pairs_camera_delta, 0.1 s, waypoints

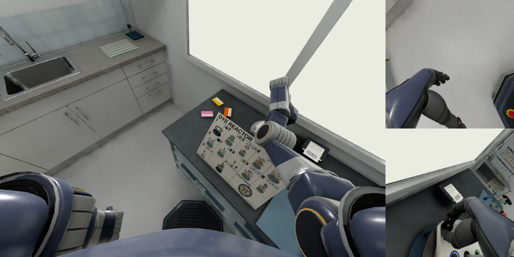R 500 -43 743, 1 57 82, 87 40 -28, 17, tips 15 31 124, 24 63 125, 7 64 125, -10 43 56, -22 42 51. L -467 603 769, 43 79 44, 71 1 -70, 96, tips 15 12 123, 21 -106 124, 4 -106 125, -13 -107 122, -28 -104 102. Base. Camera 1570, 0 -57 -82

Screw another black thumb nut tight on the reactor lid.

R: position x=+0 y=+0 z=+0 rotation rx=+0.0 ry=-0.3 rz=+0.0 grip=-15 thumb thumb_x=+0 thumb_y=+6 thumb_z=-2 index index_x=-1 index_y=-3 index_z=-1 middle middle_x=+0 middle_y=-3 middle_z=-1 ring ring_x=+0 ring_y=+0 ring_z=+0 little little_x=+0 little_y=+0 little_z=+0 | L: position x=+0 y=+0 z=+0 rotation rx=-0.2 ry=+0.1 rz=-0.3 | base forward=+0 left=+0 turn_left=+0.0
